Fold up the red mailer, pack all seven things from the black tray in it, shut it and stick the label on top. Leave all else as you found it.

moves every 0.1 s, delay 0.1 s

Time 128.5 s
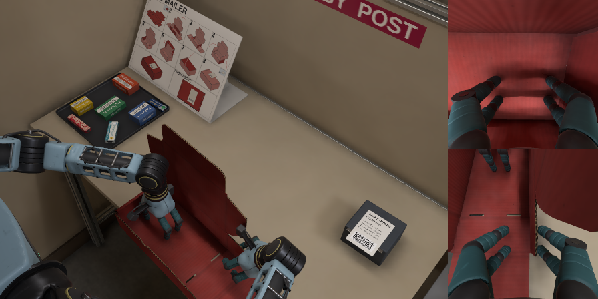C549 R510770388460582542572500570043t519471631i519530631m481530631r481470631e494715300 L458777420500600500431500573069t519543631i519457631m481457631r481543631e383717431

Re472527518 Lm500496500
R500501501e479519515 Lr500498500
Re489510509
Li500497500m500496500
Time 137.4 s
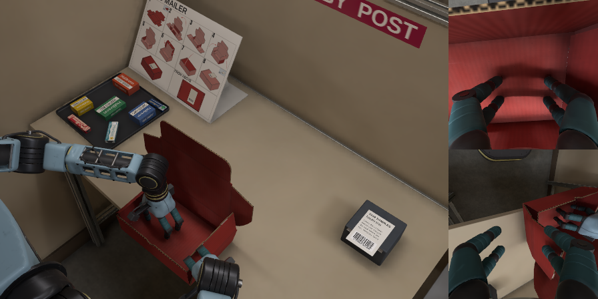C549 R491750371491589545437460566062t518460631i519538631m481538631r481462631e477717271 L459777420501600500431501572064t518540630i519459631m481459631r481543631e383717431

R488503544494499499500i500511500
R488508535497499501500i500514500r500495500
R489514526498500502500i500516499
R490516521499500502500i500517499r500499500
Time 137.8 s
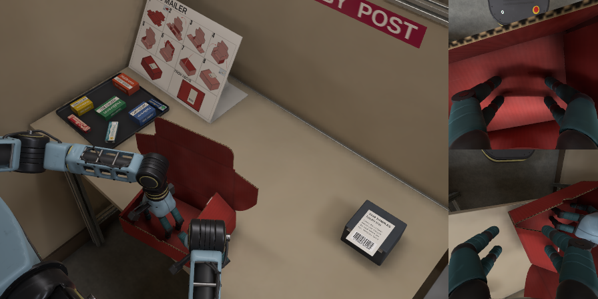C549 R487751384492592537435467568067t518455631i519537631m481544631r481455631e484723291 L459777420501600500430501572067t518541630i519458631m481459631r481544631e383717431

R492516516499500502500i500517498
R493515512499500502500i500517498m500502500
R495510509499500502500i500518498
Ri500520498m500503500
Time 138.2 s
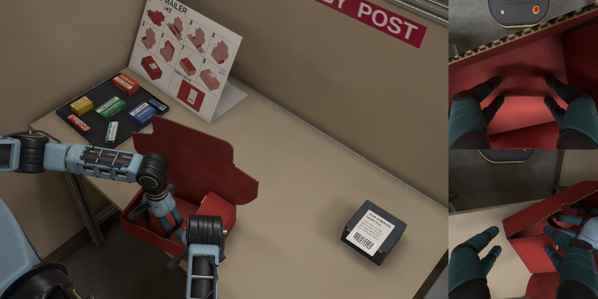C549 R485756388490593536435466568068t518455631i519539631m481544631r481454631e483725296 L459777420501600500431501572068t518542630i519459631m481460631r481544631e383717431

Ri500521497
Ri500522497m500503501
Ri500523496
R498501504499499501500t500501500m500501501r500501500
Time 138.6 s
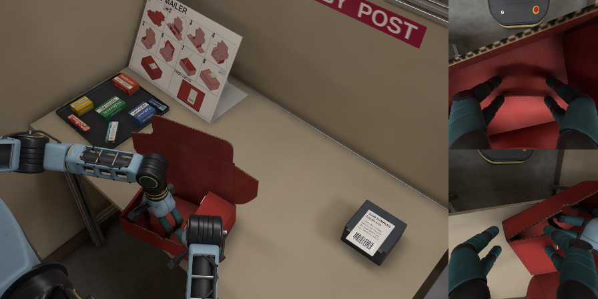C549 R485757389489593536435466568069t518455631i519539632m481545630r481454631e482725296 L459777420501600500431501572068t518543630i519459631m481460631r481544631e383717431

R500499503498494501500i500524496
R502498502496489502500
R504498503492482505500i500525495r500501500
R505498505489478508500m500500502
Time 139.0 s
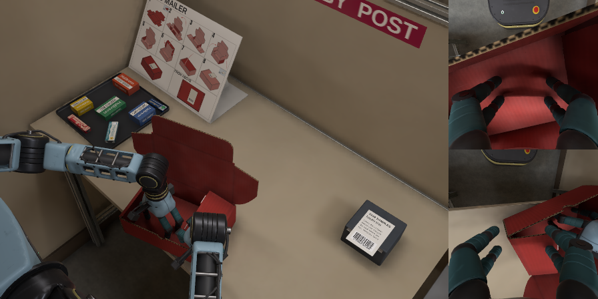C549 R486757389486593533430467563071t518455631i519543632m481546630r481455631e484724297 L459777420501600500431501572068t518543630i519459631m481460631r481544631e383717431

R505498506487475509500i500522494m500499503
R504499507487475509500m500498504
R505500508490481506500i500504497m500498502
R504502510i500487502m500498501
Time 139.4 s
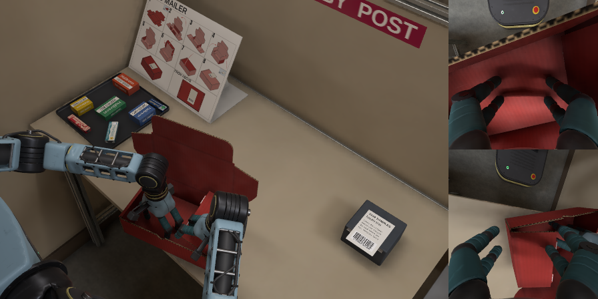C549 R488756391471595514417467546092t518455631i519563628m481546632r481455631e489721308 L459777420501600500431501572068t518542630i519458631m481459631r481543630e383717431

R504504515499497500500i500482504m500498501
R506506520501501499500i500485503
R508508525501502498500i500491502m500498500
R509509527501502497500
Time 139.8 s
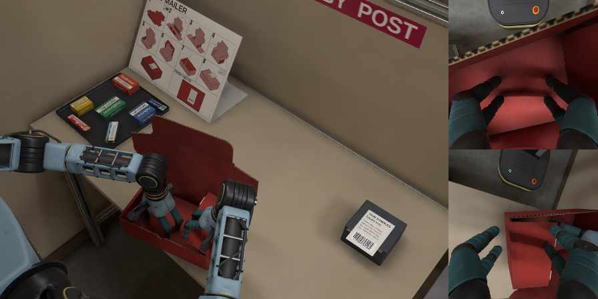C549 R490757396469594511415467542076t518455631i519547631m481545633r481455631e490720316 L459777420501600500431501572068t518542630i519458631m481459631r481543630e383717431

R509509526501502496500m500498499
R508509521502501495500
R505507513m500499499
R502503506
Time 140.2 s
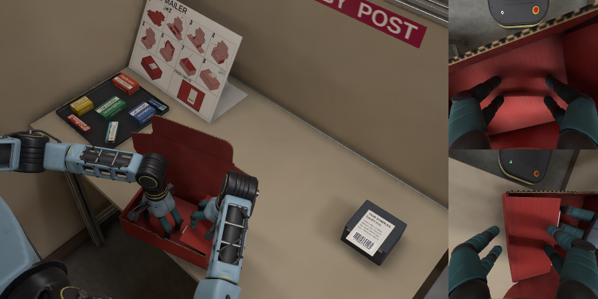C549 R494760404473595513415470543073t518455631i519545631m481544632r481455631e490718324 L459777420501600500431501572068t518542630i519458631m481459631r481543630e383717431

R500501501500501499500
hold
R500501500i500499500
Rt500504500i500496500m500497500r500503500
